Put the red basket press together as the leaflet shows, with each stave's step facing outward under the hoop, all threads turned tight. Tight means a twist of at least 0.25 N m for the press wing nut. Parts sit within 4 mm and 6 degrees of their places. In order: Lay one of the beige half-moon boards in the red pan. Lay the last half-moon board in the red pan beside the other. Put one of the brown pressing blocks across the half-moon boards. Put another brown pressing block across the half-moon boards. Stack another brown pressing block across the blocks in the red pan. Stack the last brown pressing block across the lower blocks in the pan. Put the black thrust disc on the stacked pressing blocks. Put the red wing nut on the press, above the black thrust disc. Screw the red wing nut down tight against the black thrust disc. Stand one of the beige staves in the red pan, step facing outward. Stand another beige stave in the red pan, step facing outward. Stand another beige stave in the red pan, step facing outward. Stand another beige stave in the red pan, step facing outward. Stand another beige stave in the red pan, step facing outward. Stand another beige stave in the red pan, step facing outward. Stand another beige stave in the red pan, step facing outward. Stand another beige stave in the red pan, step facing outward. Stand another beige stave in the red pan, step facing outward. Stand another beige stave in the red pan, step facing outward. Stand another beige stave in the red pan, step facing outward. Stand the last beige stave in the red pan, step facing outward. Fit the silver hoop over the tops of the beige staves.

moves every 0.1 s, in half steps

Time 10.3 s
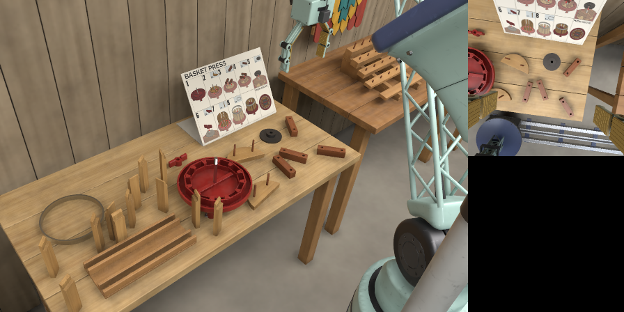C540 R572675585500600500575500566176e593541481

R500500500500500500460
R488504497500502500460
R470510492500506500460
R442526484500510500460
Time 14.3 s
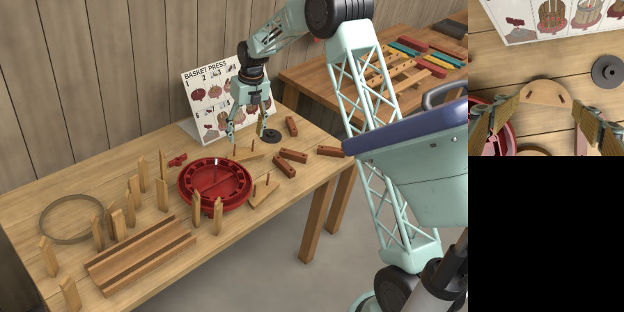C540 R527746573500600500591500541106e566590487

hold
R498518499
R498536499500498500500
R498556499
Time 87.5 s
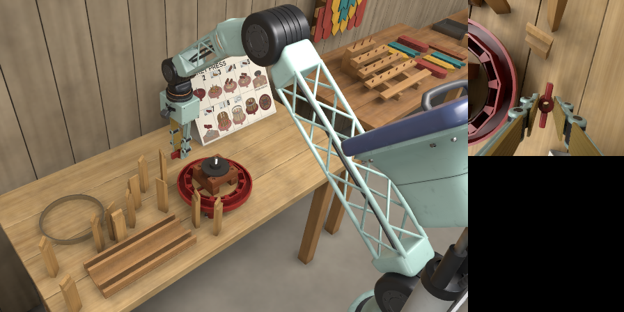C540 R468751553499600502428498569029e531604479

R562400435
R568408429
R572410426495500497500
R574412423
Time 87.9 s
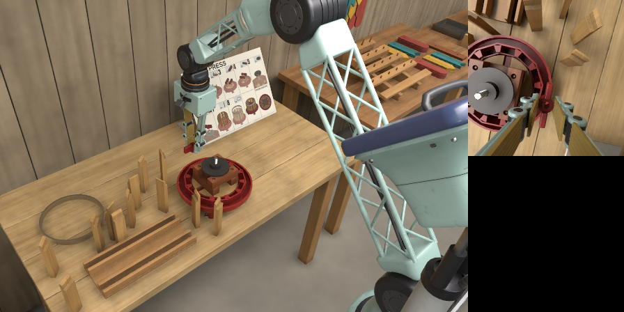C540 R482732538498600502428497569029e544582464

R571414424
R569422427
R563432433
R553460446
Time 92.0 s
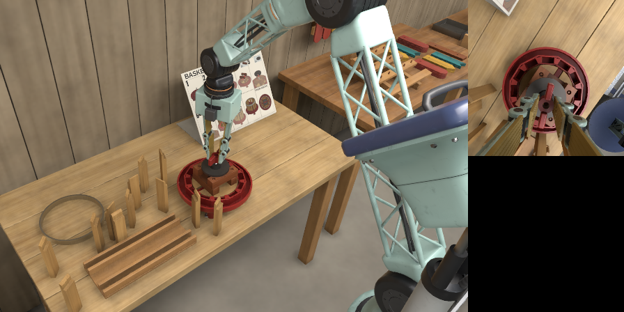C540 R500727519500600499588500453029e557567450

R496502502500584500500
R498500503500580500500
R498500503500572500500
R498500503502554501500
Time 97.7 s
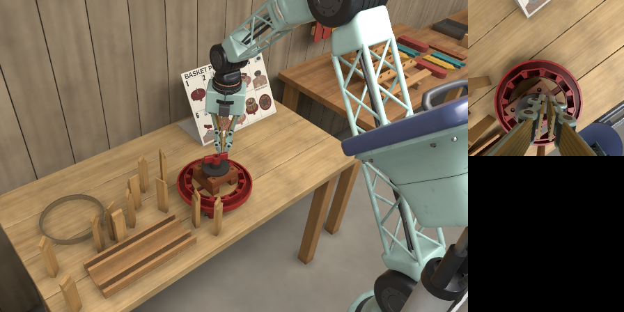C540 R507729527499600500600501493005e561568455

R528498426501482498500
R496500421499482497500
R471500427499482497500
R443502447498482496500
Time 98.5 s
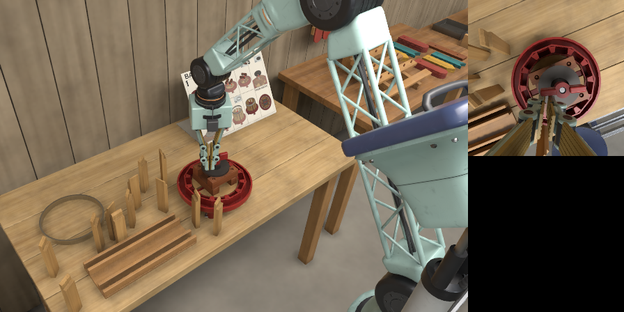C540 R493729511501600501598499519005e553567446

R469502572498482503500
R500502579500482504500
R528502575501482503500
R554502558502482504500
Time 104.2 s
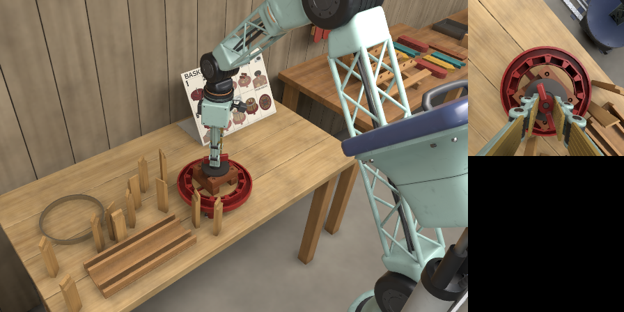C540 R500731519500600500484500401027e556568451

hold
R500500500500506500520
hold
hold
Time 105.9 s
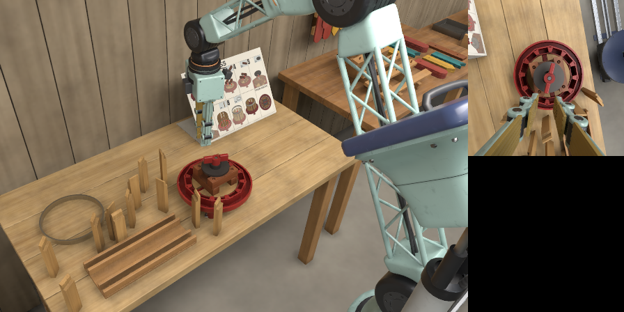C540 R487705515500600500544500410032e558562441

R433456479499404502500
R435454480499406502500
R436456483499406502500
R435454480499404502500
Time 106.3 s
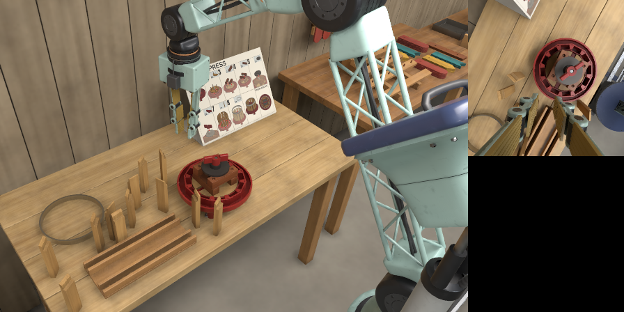C540 R474696511500600500591500459032e553563438

R435454480499406502500
R435456480499406502500
R435458480499406502500
R439464482499412502500
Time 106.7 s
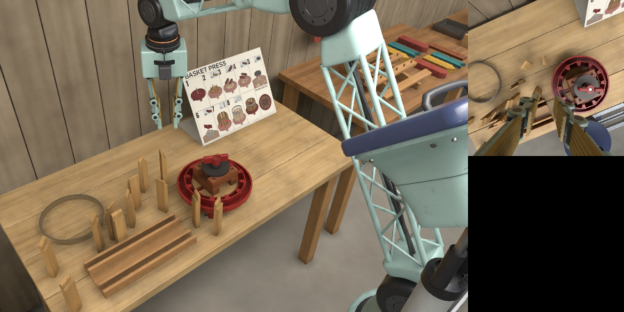C540 R461686507500600500597500526032e547565436

R448482485500426500500
R462500489499444502500
R475518492499464502500
R488522497499482502500
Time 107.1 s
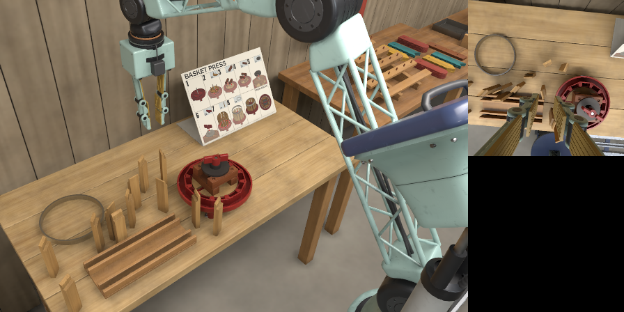C540 R452684505501600500577500564032e542568436

R496516500
hold
hold
R500500500
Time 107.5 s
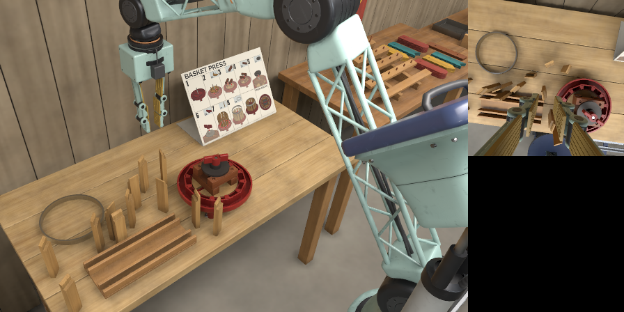C540 R452687505500600500575500566032e542568436

R500502504
R501504517500506500500
R503516534500512500500
R503540553500518500500
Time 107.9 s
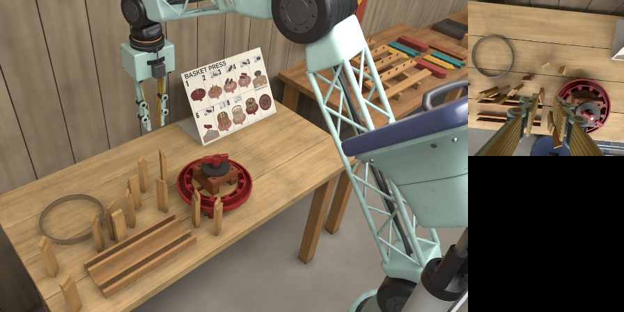C540 R452689509500600500579500561032e541569438

R503568565500520500500
R503590569500522500500
R505598566502522501500
R505604559503520502500
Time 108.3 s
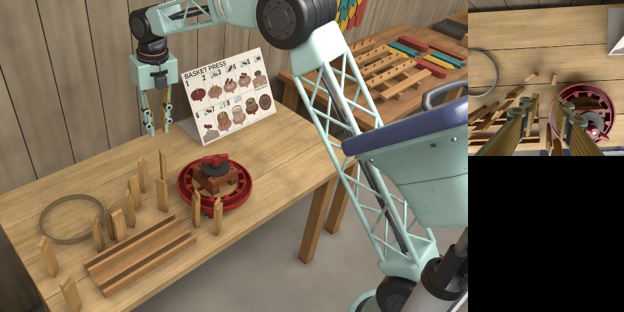C540 R453707523500600499588500548032e535578450

R504602551503518502500
R501590540503514502500
R500572531503510502500
R502548520
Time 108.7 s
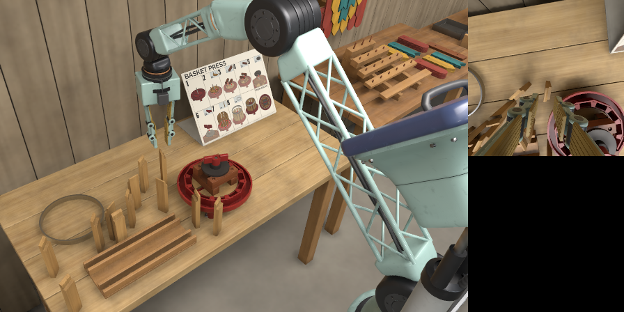C540 R453724531500600499592501540032e531587459

R502528513503504499500
R500512504
R497502501502500501500
hold
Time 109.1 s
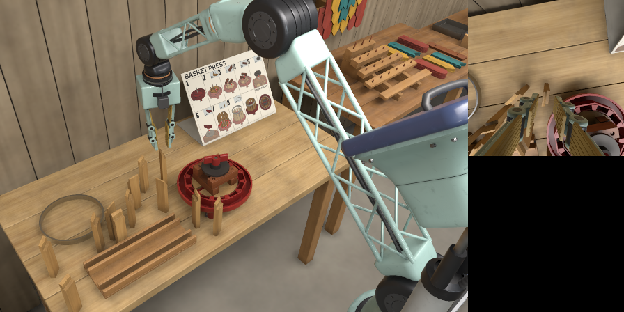C540 R453727532500600500592500539032e530589460

hold
R500520500
R500542500500498500500
R500566500
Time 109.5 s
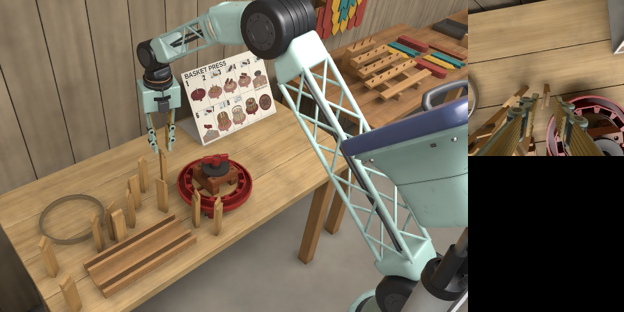C540 R453731532500600500592500540032e529590461

R500572500
R500562500
R500542500
R500518500
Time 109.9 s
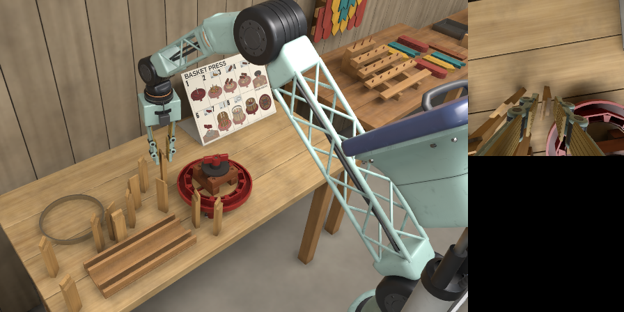C540 R453744532500600499592500540032e526595464

R500506500
hold
R500498500500500500468
hold
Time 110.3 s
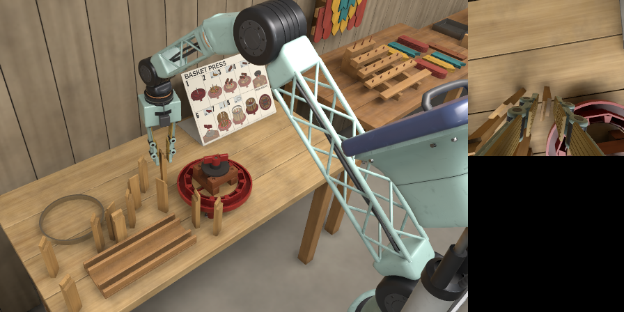C540 R453744532500600500592500540028e526595464

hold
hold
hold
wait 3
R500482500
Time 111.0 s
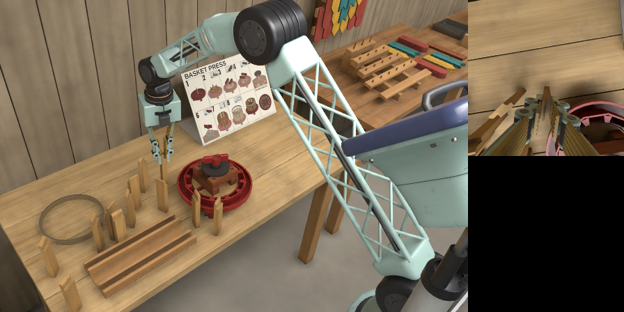C540 R453744532500600500592500540015e526595464

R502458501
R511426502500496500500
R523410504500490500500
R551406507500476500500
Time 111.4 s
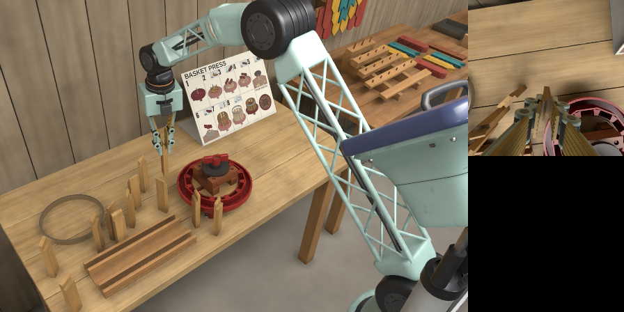C540 R455731532499600500590500543015e530589461

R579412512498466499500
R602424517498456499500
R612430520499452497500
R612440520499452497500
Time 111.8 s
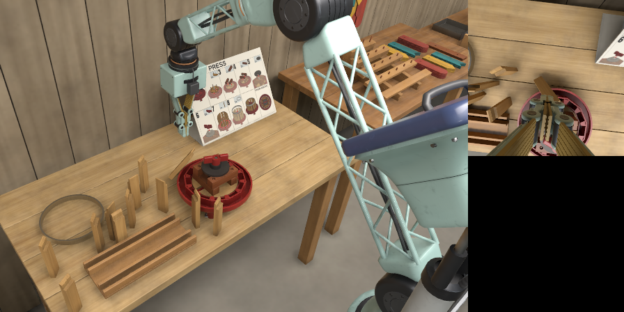C540 R474714535498600501574501567000e546576456

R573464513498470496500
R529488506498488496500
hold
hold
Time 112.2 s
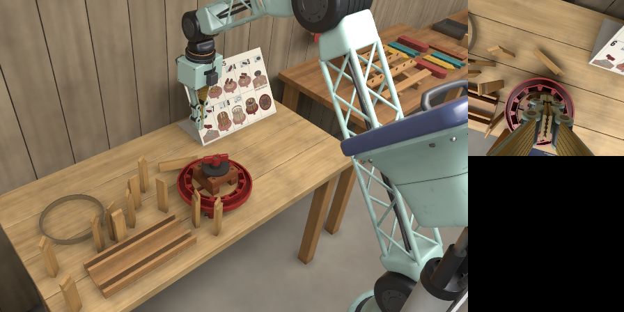C540 R484709537498600500564501577000e552572456

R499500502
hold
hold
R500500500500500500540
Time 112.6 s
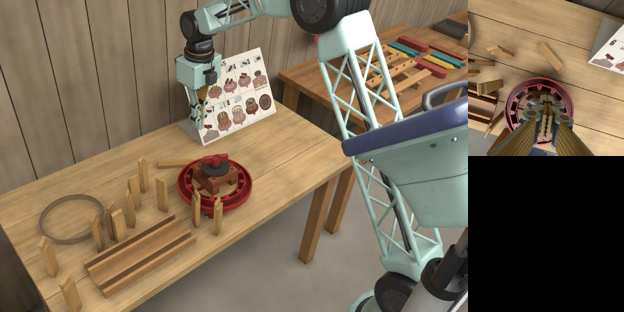C540 R484709537500600500564501577000e552573456

R500500500500500500540
R500500500500500500540
R500500500500500500540
R500500500500500500540
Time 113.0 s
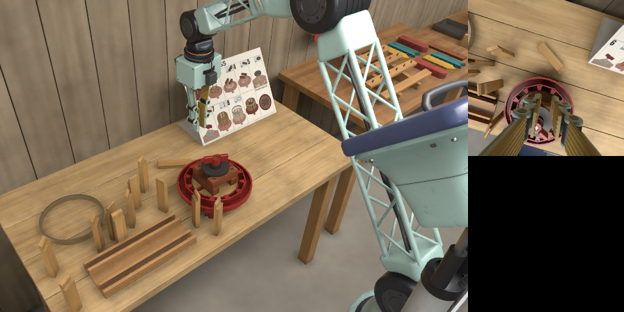C540 R484709537500600500564501577028e552573456

R500500500500500500540
R500500500500500500540
R500500500500500500540
R500500500500500500539
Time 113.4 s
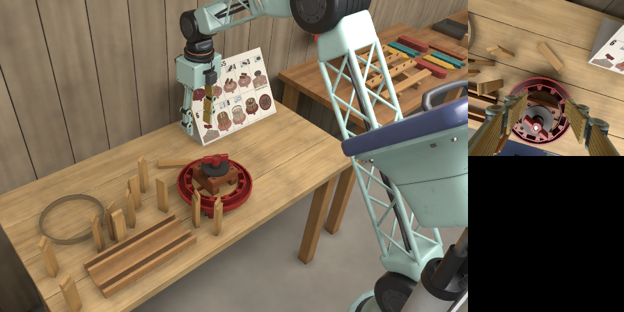C540 R484709537500600500564501577085e552573456

hold
hold
hold
hold
hold
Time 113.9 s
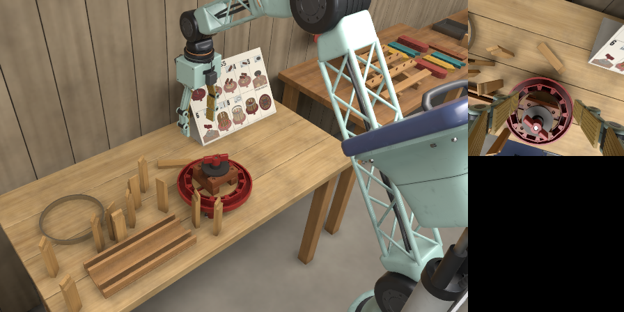C540 R484709537500600500564501577110e552573456

R495506509499490502460
R486516520500476504460
R477548535501460505460
R470578543502450508460
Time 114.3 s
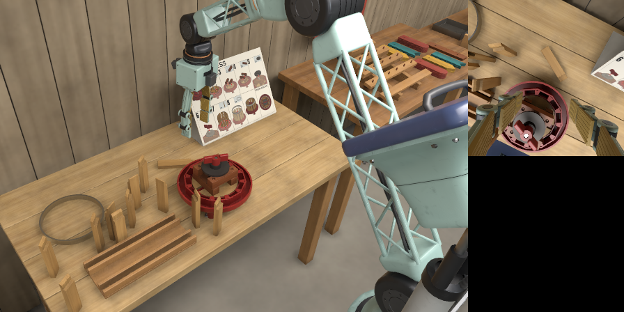C540 R480715542497600499547502588088e550576460

R466602549501442510460
R464612553503438511470
R463614555506436513500
R464614553506438513500
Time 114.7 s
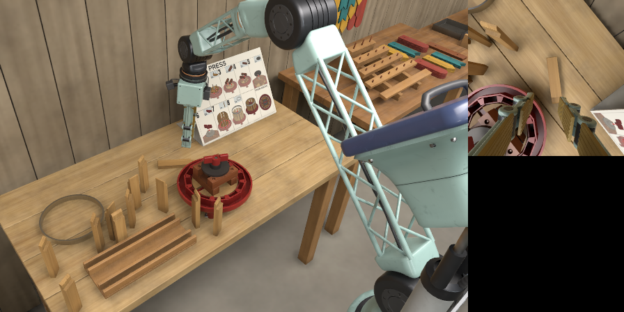C540 R473738553492600497504503600051e542590474

R473604542507452511500
R479594527507468509500
R490564513506484506500
R496540507
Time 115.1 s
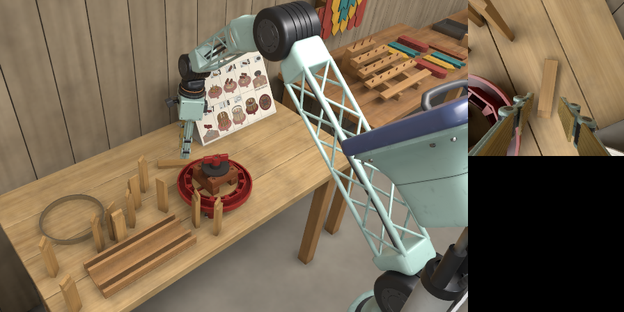C540 R469754558489599496483502599051e537603483

R500518500
R498506499
hold
R500500500
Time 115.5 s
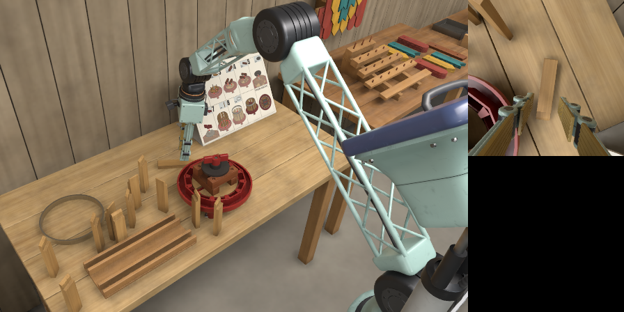C540 R469757558488599498483500599051e537603484

R500502500
R500514500501500503500
R498528499
R497542498
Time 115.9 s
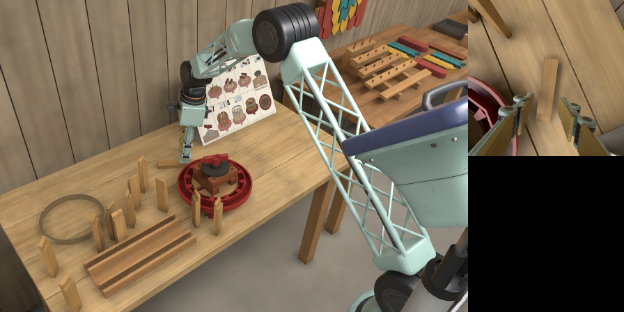C540 R469761558487599498483500599051e537604484

R494544499
R496540500
R496530500
R497514501
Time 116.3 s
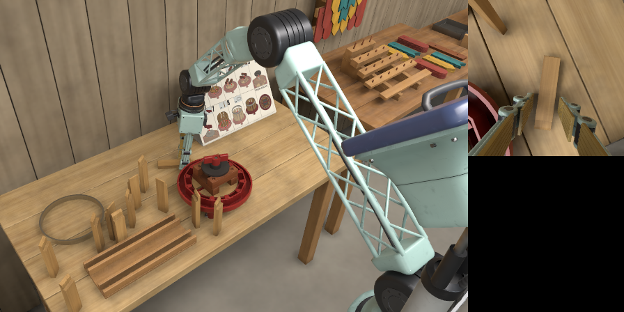C540 R468768557487599498483500599051e534609487

hold
hold
R500500500500500500460
R500500500500500500460
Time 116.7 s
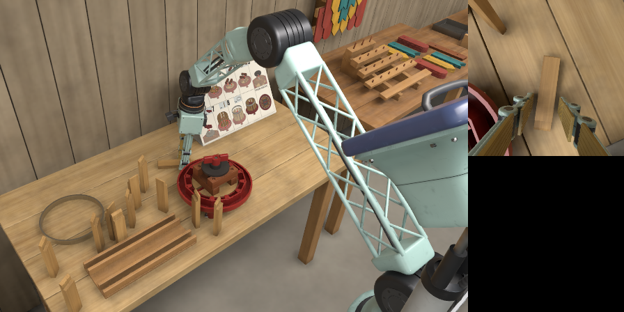C540 R468768558487599498483500599047e534609487

R500500500500500500460
R500500500500500500460
hold
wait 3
R500480500
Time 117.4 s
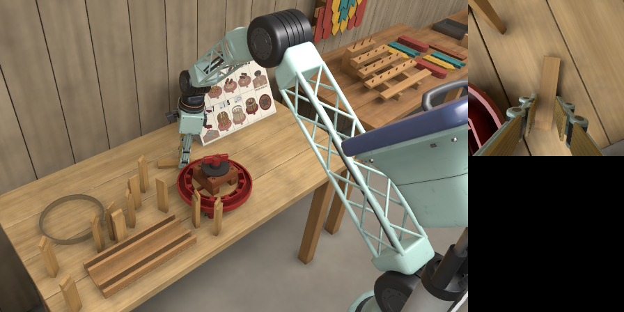C540 R468768558486599498483500599033e534609487

R501456498499504502500
R507424500495518509500
R512408503489536514500
R521406503479556523500
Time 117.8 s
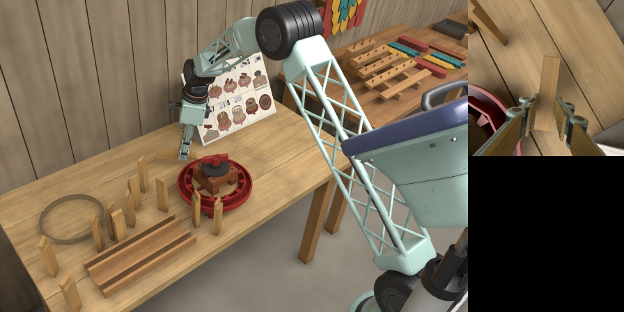C540 R469755558481598498496502600033e540601483

R525418505472572528500
R528444507462582533500
R531468507453586535500
R533488508447586534500
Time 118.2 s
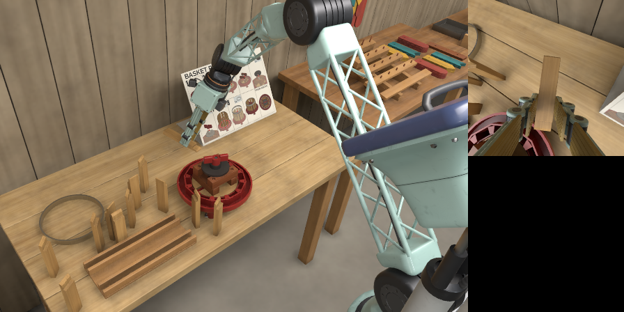C540 R475743559459591492547528584033e555592485

R533492508441584532500
R534496509435582531500
R533498508430576531500
R533498508424570529500
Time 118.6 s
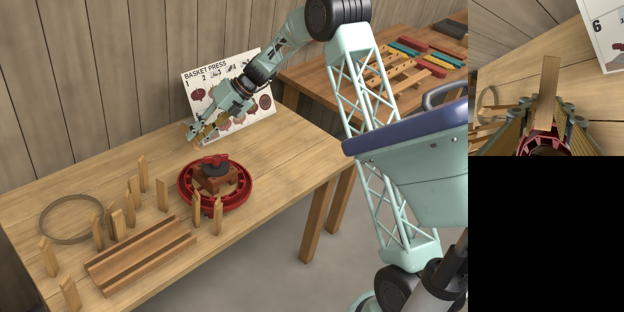C540 R481741560435575488571566526033e568595493

R533500508420566529500
R534500509414560528500
R534500506411556528500
R533500508407548526500
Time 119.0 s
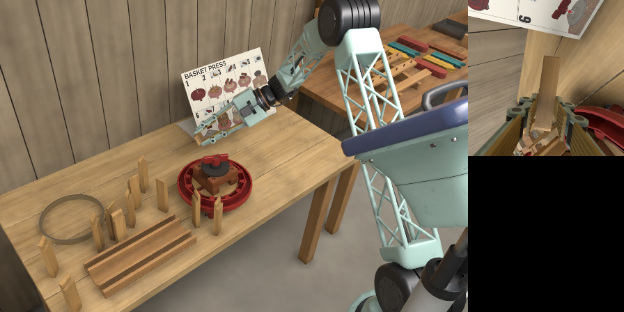C540 R488741561417553483554571454033e579604505

R533498508406542525500
R534500509401536525500
R533502508404528524500
R526512506419520522500
